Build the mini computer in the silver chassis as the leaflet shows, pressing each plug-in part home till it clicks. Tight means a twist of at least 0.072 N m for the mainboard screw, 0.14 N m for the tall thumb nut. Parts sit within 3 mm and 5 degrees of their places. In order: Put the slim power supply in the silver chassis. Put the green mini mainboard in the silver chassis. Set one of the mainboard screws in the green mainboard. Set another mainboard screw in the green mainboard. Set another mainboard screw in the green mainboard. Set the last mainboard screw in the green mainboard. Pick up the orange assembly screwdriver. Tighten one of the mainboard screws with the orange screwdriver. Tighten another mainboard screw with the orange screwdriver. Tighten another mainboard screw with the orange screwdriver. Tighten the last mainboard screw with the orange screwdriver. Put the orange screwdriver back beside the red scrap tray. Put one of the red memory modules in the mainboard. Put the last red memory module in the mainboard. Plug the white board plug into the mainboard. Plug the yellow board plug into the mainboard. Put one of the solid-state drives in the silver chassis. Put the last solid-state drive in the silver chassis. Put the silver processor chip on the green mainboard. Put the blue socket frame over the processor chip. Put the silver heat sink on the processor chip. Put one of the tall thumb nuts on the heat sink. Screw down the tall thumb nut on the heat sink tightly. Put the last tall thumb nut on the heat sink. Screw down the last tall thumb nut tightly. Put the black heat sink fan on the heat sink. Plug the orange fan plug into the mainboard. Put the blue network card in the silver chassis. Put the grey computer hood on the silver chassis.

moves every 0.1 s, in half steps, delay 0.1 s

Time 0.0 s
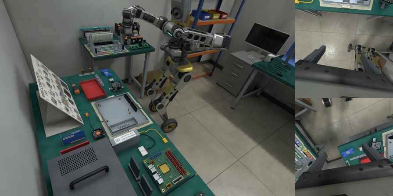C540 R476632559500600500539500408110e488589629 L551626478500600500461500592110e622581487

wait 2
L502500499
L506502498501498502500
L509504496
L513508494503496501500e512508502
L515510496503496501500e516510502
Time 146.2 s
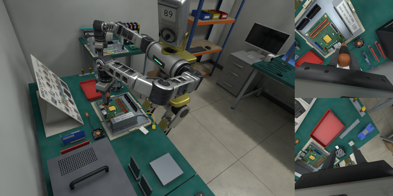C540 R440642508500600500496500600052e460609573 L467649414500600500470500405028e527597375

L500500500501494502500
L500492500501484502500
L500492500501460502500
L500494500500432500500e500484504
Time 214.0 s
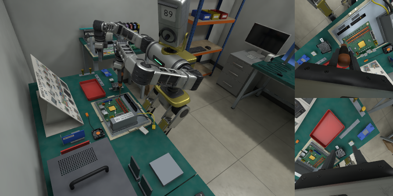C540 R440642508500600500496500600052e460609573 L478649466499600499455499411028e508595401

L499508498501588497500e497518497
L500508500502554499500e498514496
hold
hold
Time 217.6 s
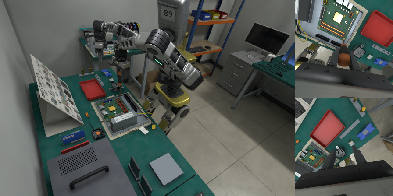C540 R440642508500600500496500600052e460609573 L478649466499600500428500570028e520564415

L500512500500506500500
L500508500500536500500e493510494
L500508500500572500500e488520483
L500508500499596498500e483530475
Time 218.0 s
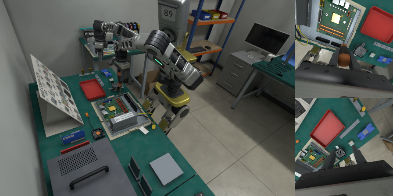C540 R440642508500600500496500600052e460609573 L478649466499600499449500586028e519566413

L500508500499608498500e479536472
L499508498501612497500e482538473
L499508498501614497500e483538475
L500508500500614500500e484536478
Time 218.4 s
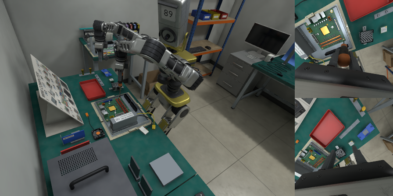C540 R440642508500600500496500600052e460609573 L478649466500600500527500596028e515573408

L500508500500614500500e485536480
L500508500500614500500e486536482
L500508500500612500500e487534484
L500508500500612500500e488532488
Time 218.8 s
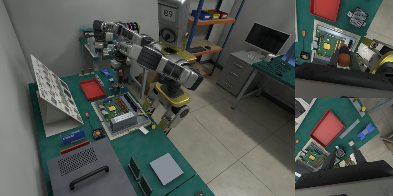C540 R440642508500600500496500600052e460609573 L478650466499600500589501545028e513580405

L500508500500614500500e489532490
L500508500500614500500e489532490
L500508500500614500500e489534490
L500508500500614500500e492530491
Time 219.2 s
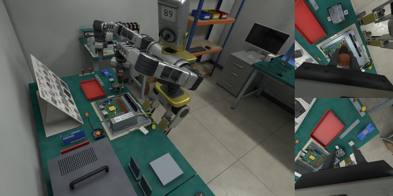C540 R440642508500600500496500600052e460609573 L478650466499600499593500464028e511586403

L500508500502614499500e492528492
L500508500501612497500e492528492
L500508500500612500500e493528494
L500508500500614500500e495524493
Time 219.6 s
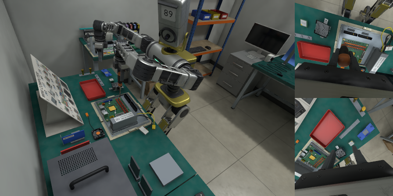C540 R440642508500600500496500600052e460609573 L478650466500600499536499407028e509591401

L500508500502614499500e495526493
L500508500501614497500e495526493
L500508500502612499500e494526496
L500508500502604499500e496522495
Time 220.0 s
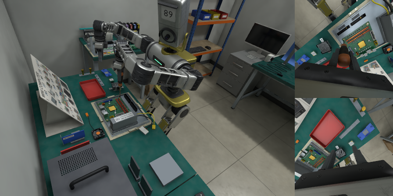C540 R440642508500600500496500600052e460609573 L478650466500600499455499411028e508595401

L500508500502590499500
L500508500502554499500
L500508500502520499500
hold
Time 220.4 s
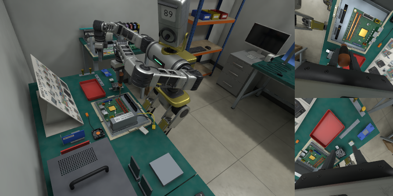C540 R440642508500600500496500600052e460609573 L478650466499600499423499437028e508597400

hold
L500500500502496499500
L500492500502486499500
L501492502500468500500
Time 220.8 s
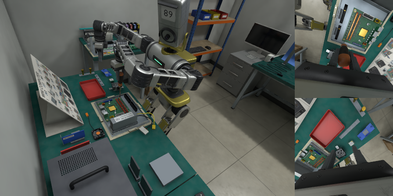C540 R440642508500600500496500600052e460609573 L478649466500600500426500433028e508597400

L500494500500448500500
L500498500500424500500e504482500
L500500500500404500500
L500500500500396500500
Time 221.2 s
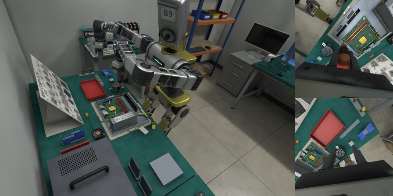C540 R440642508500600500496500600052e460609573 L478648466500600500471500404028e509594401

L500500500500396500500e505480502
L498500501500394500500
L498498501500394500500
L500500500500394500500e508476503
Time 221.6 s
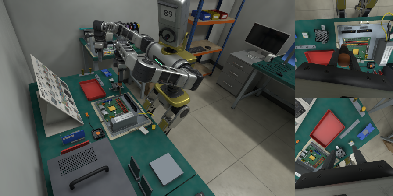C540 R440642508500600500496500600052e460609573 L478648466500600500547500412028e510590401

L500500500501394502500
L500498500500394500500
L500498500500396500500e508474508
L500500500500396500500
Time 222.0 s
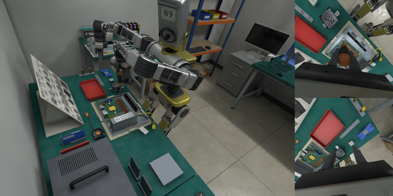C540 R440642508500600500496500600052e460609573 L478648466500600500596500472028e511584403

L500500500500394500500e510472509
L500500500500394500500
L500500500500398500500
L500500500500414500500e508476509
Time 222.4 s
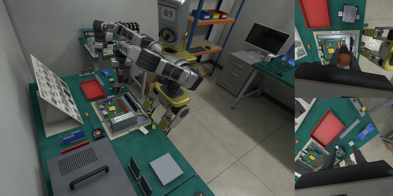C540 R440642508500600500496500600052e460609573 L478649466500600499588500548028e513579405

L500500500500436500500
L500500500500464500500
L500504500
L499508498
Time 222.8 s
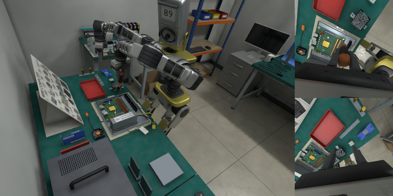C540 R440642508500600500496500600052e460609573 L478649466500600500569500572028e514577406

L500512500500506500500
L500508500500530500500
L500508500500558500500e495516493
L500508500500584500500e493522490
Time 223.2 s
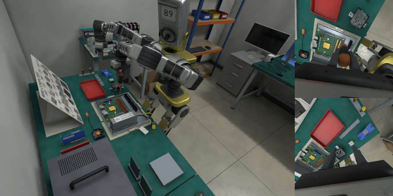C540 R440642508500600500496500600052e460609573 L478650466500600499583500556028e513579405

L500508500500604500500e490528487
L500508500500612500500e490530487
L500508500500612500500e491530489
L500508500500614500500e492530491
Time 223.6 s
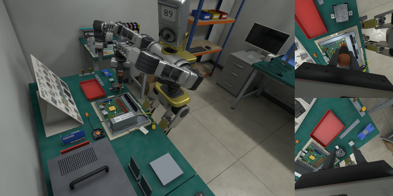C540 R440642508500600500496500600052e460609573 L478650466500600499598500480028e511584403

L500508500500614500500e492530491
L500508500500614500500e492530491
L500508500500614500500e492528492
L500508500502612499500e493526494
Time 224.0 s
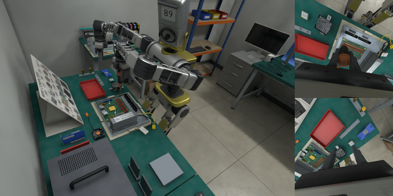C540 R440642508500600500496500600052e460609573 L478650466499600499551500414028e510589402

L500508500502610499500e493528494
L500508500500596500500e495524493
L500508500500576500500e496520495
L500508500502546499500e498512496
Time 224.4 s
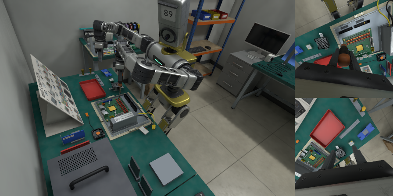C540 R440642508500600500496500600052e460609573 L478650466499600499485499401028e509593401

hold
hold
hold
L500504500500496500500
L498502501500488500500
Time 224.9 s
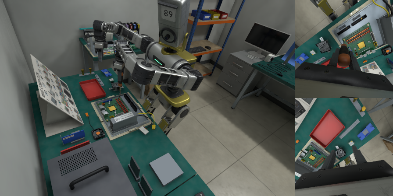C540 R440642508500600500496500600052e460609573 L478650466499600499479499402028e509593401

L498494501
L500482500
L500466500502498499500
L499460498502494499500
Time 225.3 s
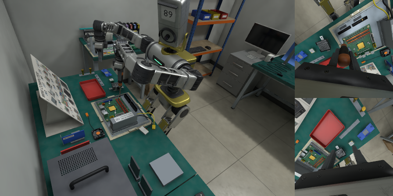C540 R440642508500600500496500600052e460609573 L478647466500600500484500401028e509592401

L500466496504482500500
L501476491510468502500
L500486485516454502500e520496461
L501496482520442500500e524498455
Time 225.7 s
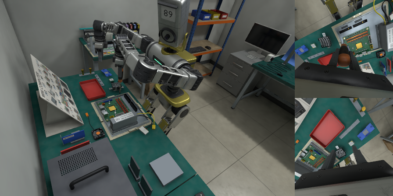C540 R440642508500600500496500600052e460609573 L478641465498600505501505400028e512590396

L500500480520438500500e528500453
L498500481520438502500
L498498479520436500500
L499498478521436498500
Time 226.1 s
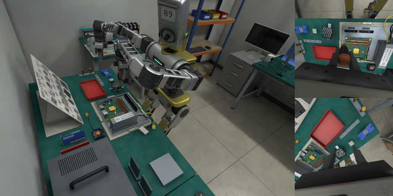C540 R440642508500600500496500600052e460609573 L478640461492598518546520413028e518590386

L500498480523438497500
L498498481524438494500e535502459
L498498479525438492500e534502463
L499498478527440491500e536508463
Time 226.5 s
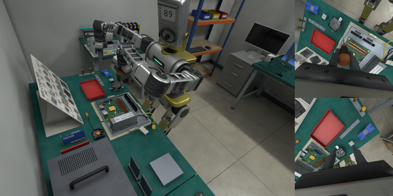C540 R440642508500600500496500600052e460609573 L478640456484594529580530448028e526591378

L499498478528440490500e538512462
L499498478529442487500e539512464
L500498480531442487500
R501500497502500499506 L498498481532444484500
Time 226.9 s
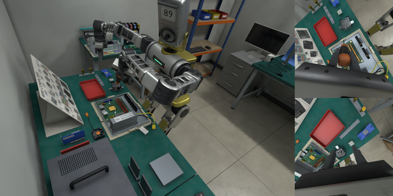C540 R440642508500600500496500600052e460609573 L478640451475588540596529495028e534594370

R508496479503506497500 L499496478533446481500
R516492456504514494500 L499496478535446481500
R523486431506522489500e454480435 L499496478535446481500e540514476
R528482414510528487500e448472414 L499498478536448478500e541512478
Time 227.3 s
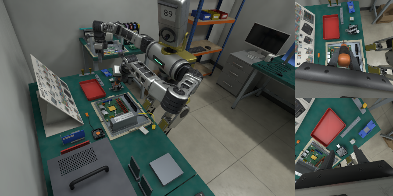C540 R442640501504600502503498600058e454607565 L477639447468580550591511540028e543598364

R533482405512530486500e453460405 L499496478538452477500e543518477
R535482404511530484500e466448406 L499496478539452474500e541522478
R533480405511530484500e474452404 L499496478541454474500e540518483
R533480405511530484500e480468402 L499496478541456474500
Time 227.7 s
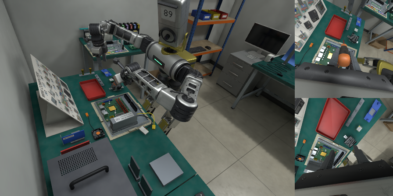C540 R449636481516598509524487596058e445597543 L477638442461571559569480570028e552602359

R534480403511530484500 L499496478542458471500
R534480403511530484500 L499496478544460470500
R534482403509530485500 L499496478543460468500
R534482403509530485500 L501496478543462468500
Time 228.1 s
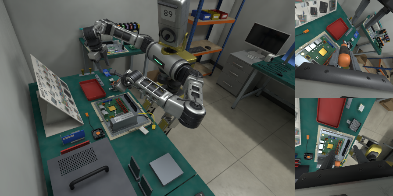C540 R457632460530595512543475587058e444593521 L477637438455560567537444574028e560607357

R535480404511530484500 L501496478545464468500
R535480404511530484500 L501494478547466467500
R532482408510530487500 L499494478548470464500
R527484416508526488500 L499496478548472464500
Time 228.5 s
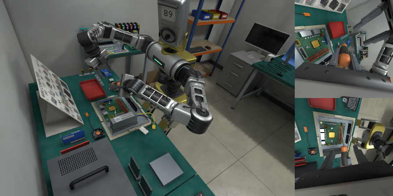C540 R464628439543590512558463573058e448592500 L477636433450548573501417555028e567612355

R520488439505518491500 L501496478548472464500e529512496
R514492461502512495500 L500494476548474464500
R507494482501506497500 L499494478548476464500
L498496479545476468500
